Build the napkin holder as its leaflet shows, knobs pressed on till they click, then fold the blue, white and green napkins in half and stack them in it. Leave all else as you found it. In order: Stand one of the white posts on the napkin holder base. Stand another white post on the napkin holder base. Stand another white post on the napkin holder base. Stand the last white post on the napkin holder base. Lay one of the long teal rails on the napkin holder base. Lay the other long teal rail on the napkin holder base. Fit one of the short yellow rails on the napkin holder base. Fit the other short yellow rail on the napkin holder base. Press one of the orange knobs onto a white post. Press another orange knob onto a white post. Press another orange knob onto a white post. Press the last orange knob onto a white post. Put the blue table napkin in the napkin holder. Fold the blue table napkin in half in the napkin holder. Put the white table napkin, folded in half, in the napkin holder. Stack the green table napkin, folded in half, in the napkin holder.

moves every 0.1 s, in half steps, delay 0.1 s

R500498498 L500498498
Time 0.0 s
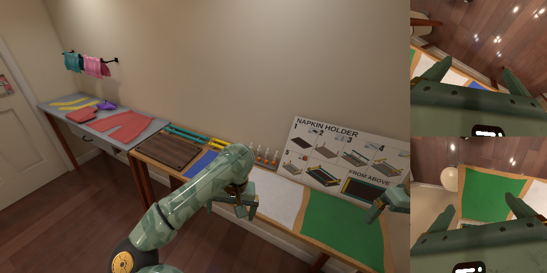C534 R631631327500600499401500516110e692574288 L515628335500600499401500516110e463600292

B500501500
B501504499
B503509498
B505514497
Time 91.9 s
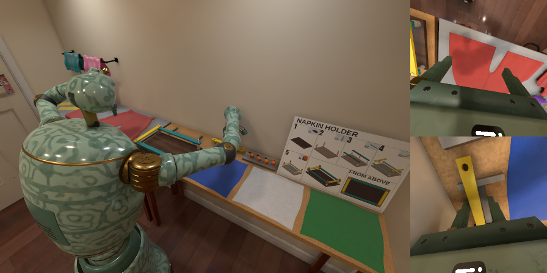C534 R533670468500600500448500415040e517622398 L354628499500600499411500546110e291600475

R500500498
R500500498500500500488
hold
R500498498500500500472
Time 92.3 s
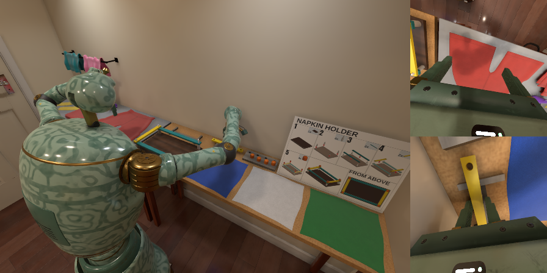C534 R533670468500600500448500415028e517622398 L354628499500600499411500546110e291600475

hold
hold
R498498500
hold
hold
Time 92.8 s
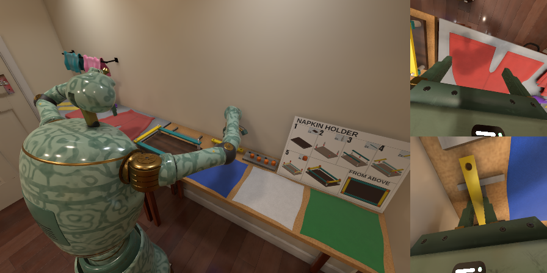C534 R533670468500600500448500415020e517622398 L354628499500600499411500546110e291600475

hold
R497478495
R493456491
R488440478500504500500
R477430466500510500500
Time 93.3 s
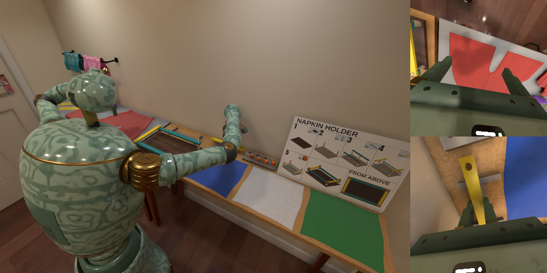C534 R533667468500600500448500415020e518620397 L354628499500600499411500546110e291600475

R463430453500516500500
R449438443500522502500
R444456444497524504500
R449474453497526504500
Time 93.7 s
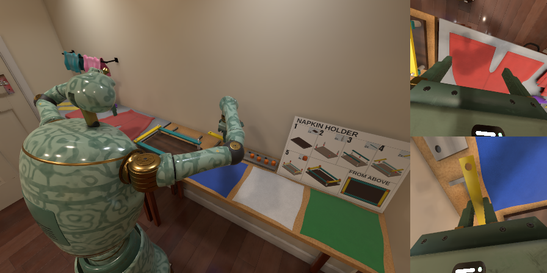C534 R525651458501600501438502422020e523612387 L354628499500600499411500546110e291600475

R453486464498530502500
R458494473498532502500
R459496479500532502500
R460498483500534502500
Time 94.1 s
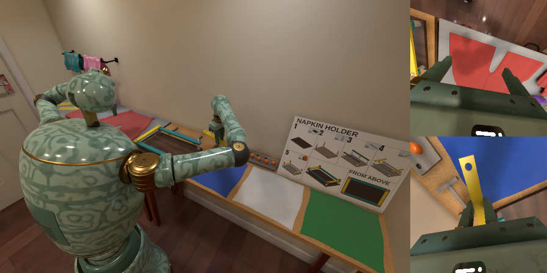C534 R515647450501600500422501437020e525607380 L354628499500600499411500546110e291600475

R462498485500534502500
R462496487500532502500
R461498489500532502500
R461498491500532502500
